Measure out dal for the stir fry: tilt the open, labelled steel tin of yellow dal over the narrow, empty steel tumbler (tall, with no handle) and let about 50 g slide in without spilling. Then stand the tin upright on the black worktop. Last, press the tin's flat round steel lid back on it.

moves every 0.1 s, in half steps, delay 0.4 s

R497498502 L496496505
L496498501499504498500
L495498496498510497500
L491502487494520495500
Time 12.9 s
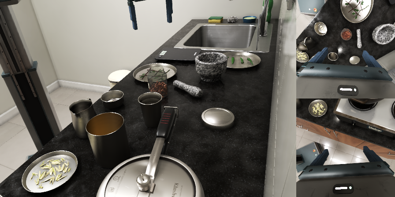C530 R332563316552585495498496400110e280551398 L499547449500600500594500534110e488496539

L489504478491530494500
L486506470489538491500
L486508466488542489500
L484508463489544488500
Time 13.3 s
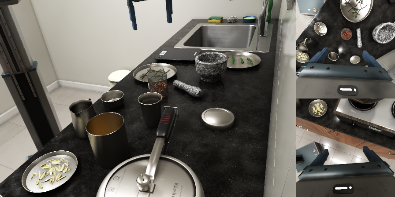C530 R332563316552586495498496400110e280551398 L499548448501600499596499529110e487499539

L484508463491546487500
L482508461491546487500
L482510461491546484500
L481510459491546484500
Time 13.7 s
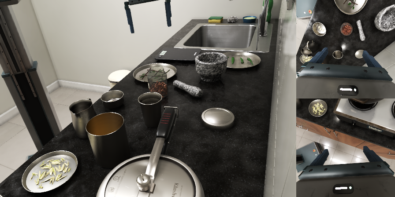C530 R332563316552586495498496400110e280551398 L497550442505600492600495506110e486507537

L478510459493544483500
L478510459495544482500
L478512459495544482500
L478512459496544481500
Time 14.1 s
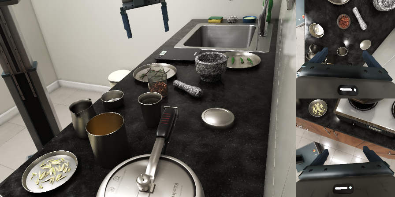C530 R332563316551586495498496400110e280551398 L494552435510598485597487480110e482519532

L477512457496544481500
L474512457498544480500
L474512457497544478500
L474514457499544478500
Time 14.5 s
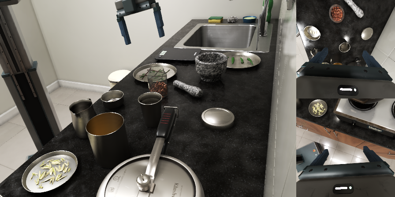C530 R332563316551586495498496400110e280551399 L491554428516596478587476456110e477531526

L474516457501542477500
L474516457501542477500
L472518456503542476500
L470518457503542476500
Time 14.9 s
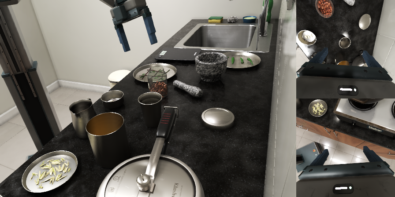C530 R332563316551586495498496400110e280551399 L487557420521594472569466436110e470542518

L470518457504542475500
L470518457504540475500
L471520455506540474500
L469520456506540474500
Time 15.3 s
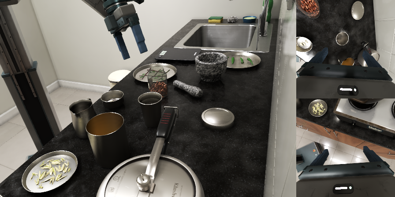C530 R332563316551586495498496400110e280551399 L483560413526591468546459421110e461552510

L469522456508540473500
L467522457508540473500
L467524457509540474500
L467524457510538473500
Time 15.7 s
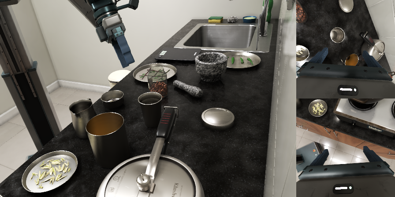C530 R332563316552586495498496400110e280551399 L479564405531588464520457412110e449561502

L466524458512538472500
L466524458512538472500
L464524457512538472500
L466524458512536472500
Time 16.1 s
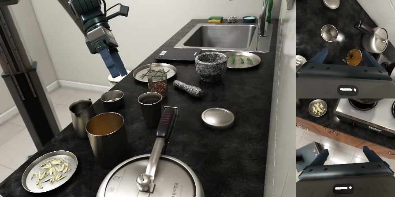C530 R332563316552586495498496400110e280551399 L473568397535585461492461408110e437568495

L464526459514536471500
L464526459515536472500
L464528459516536471500
L465524461516534471500
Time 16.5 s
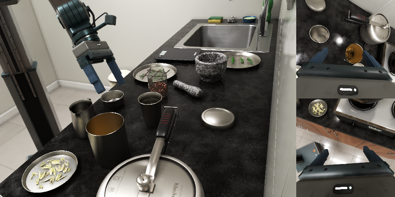C530 R332563316552586495498496400110e280551399 L468573390540582459466471410110e424572489

L466524463515534472500
L471520469514528478500
L478514479510520483500
L488508489506512491500
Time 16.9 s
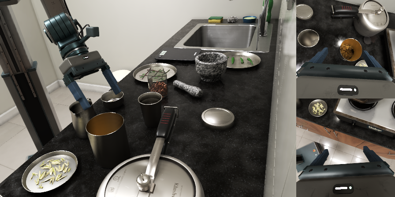C530 R332563316552586495498496400110e280551399 L462578382545579458444487418110e411574483

hold
hold
hold
hold
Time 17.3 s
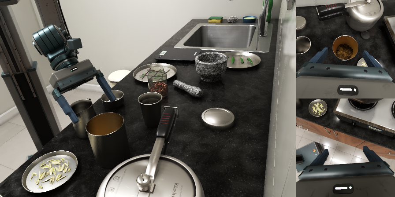C530 R331563315552586496498496400110e280551399 L457581378548577457433500426110e403574480

hold
L500496503
hold
hold
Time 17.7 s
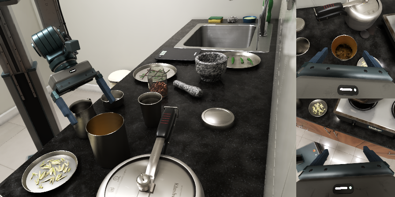C530 R332563316552586495498496400110e280551399 L457581378547577456432500427110e403574480

L501496504
hold
L500496503
hold
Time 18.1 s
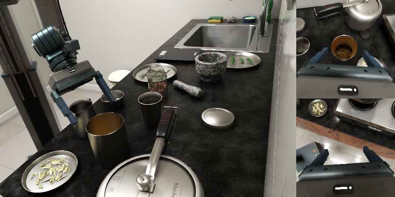C530 R331563316552586496498496400110e280551399 L457581378547577456432500426110e403574480

L500500500
L504512499
L511530495
L519552492
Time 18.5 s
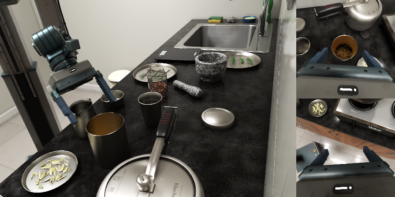C530 R332563316552586496498496400110e280551399 L457581378547577456432500426110e403574480

L525570487499500498500
L529572482
L528566480
L523548481
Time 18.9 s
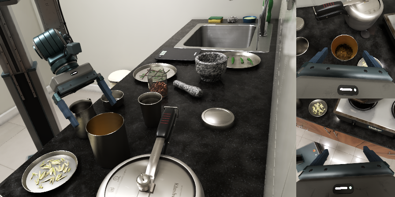C530 R331563316552586495498496400110e280551399 L459585377547577456432500426110e404574481

L518534487
L511516492
hold
R500496503
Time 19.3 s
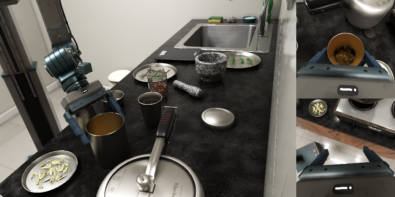C530 R332563316552586495498496400110e280551399 L464597373548576456432500426110e407574481

L500498503500500500460
L500498503500500500460
L500498503500500500460
hold
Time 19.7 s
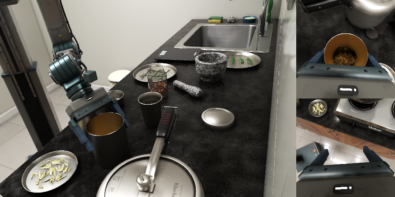C530 R332563316552586496498496400110e280551399 L465600372548576456432500426110e408574480

hold
L500498503500500500460
L500498503500500500490
L500498503500500500490
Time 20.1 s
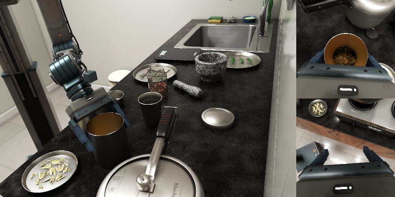C530 R332563315552586496498496400110e280551399 L465600372548576456432500426099e408574480

L500498503500500500490
hold
hold
hold
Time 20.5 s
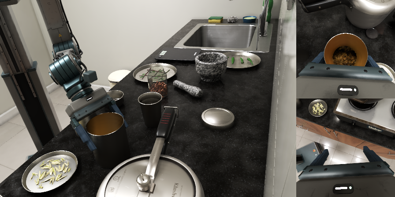C530 R332563315552586496498496400110e280551399 L465600372548576456432500426099e408574480

hold
L500476503
L501452504500500503500
L505414514499498513500
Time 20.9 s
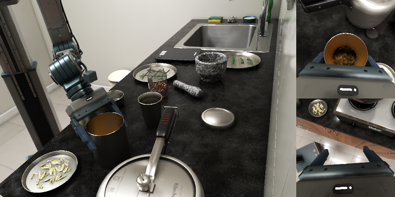C530 R332563315552586496498496400110e280551398 L465600372548576456432500426099e408574480

L507390527496496525500
L510384542495494535500
L513390550493492542500
L515412553492492545500
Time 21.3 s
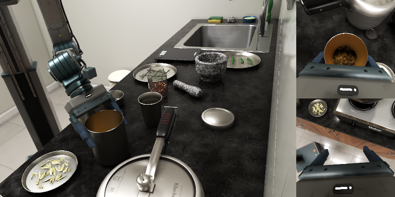C530 R332563315552586496498496400110e280551399 L465594373546577456432499426099e410573480

L514432551492490545500
L514452551492490545500
L512466552493490546500
L512478552493492546500
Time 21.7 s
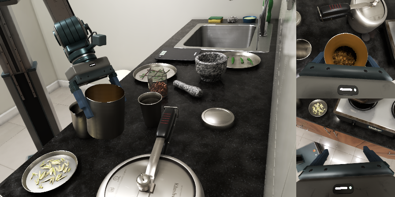C530 R332563316552586496498496400110e280551399 L467577380530584455438481424099e425570482

L512488552493492546500
L512500552493492546500
L512512552493492546500
L511524551495492545500
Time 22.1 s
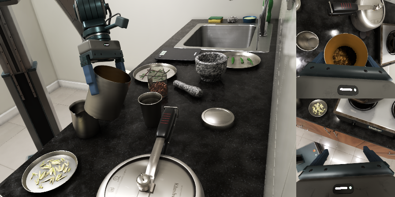C530 R332563315552586496498496400110e280551399 L469571388509588453450463422099e443564492

L512534548496492542500
L508532539497492534500
L507524527497494524500
L502510516
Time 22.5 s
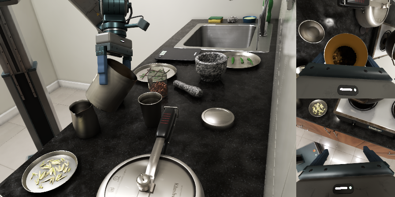C530 R332563316552586496498496400110e280551399 L471573396488585449465449422099e456557506

hold
L497496502498500501500
hold
hold
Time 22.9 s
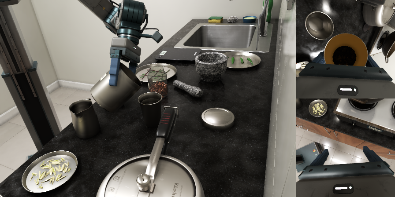C530 R332563316551586495498496400110e280551398 L473578401476582447476443422099e460553515

hold
hold
hold
L495494503
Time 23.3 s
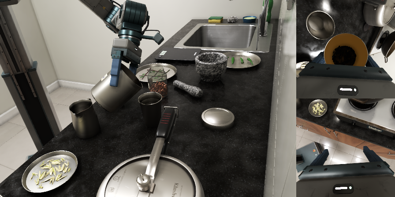C530 R332563315552586496498496400110e280551398 L473578401476581447477442422099e460553515

L494494502
hold
hold
hold
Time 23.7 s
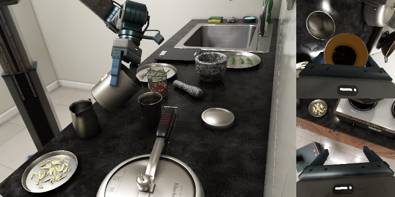C530 R332563316552586495498496400110e280551398 L473578401476581447477442422099e460553515

hold
hold
hold
L500498503496498512500
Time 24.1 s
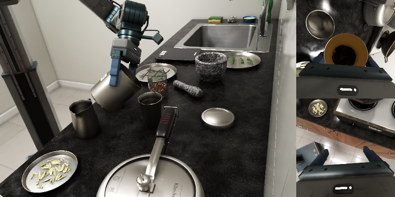C530 R332563316552586495498496400110e280551398 L473578401476581447477442422099e460553515

L500500503493498525500
L505504504491498533500
L508506504493500535500
L509508506491500536500
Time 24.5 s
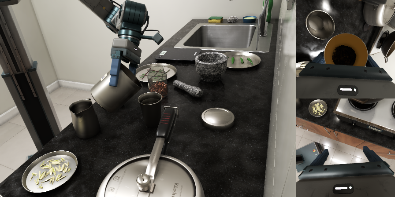C530 R332563316552586495498496400110e280551398 L472578401475581447477442422099e460553515

L509508506490500539500
L511506505490500539500
L511500505490500539500
L511492505490500539500
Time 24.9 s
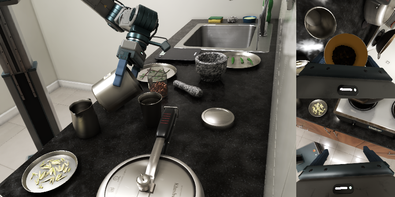C530 R332563316552586495498496400110e280551398 L474580402460572443490435425099e462551517

L511484505489500540500
L512480506489500540500
L512482506490500541500
L513484505490500541500
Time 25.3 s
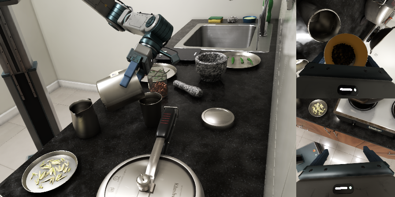C530 R332563316552586495498496400110e280551398 L476581402445558439506430429099e463550516

L513484505490500541500
L513486505489500540500
L512486506489500537500
L508488504494500526500
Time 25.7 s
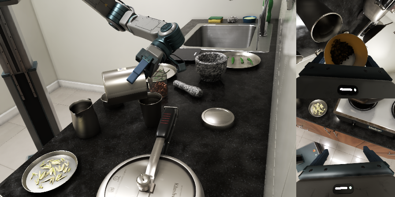C530 R332563316552586495498496400110e280551398 L479579403433539436522429433099e463550512

hold
hold
hold
hold
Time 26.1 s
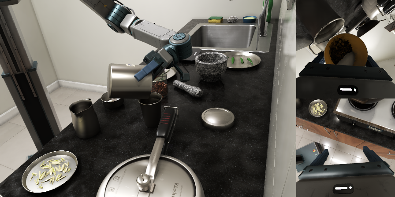C530 R332563316551586495498496400110e280551398 L481577403427520435538432437099e463550508

L497496502498500501500
hold
L496496501499500498500
L490500500504500485500
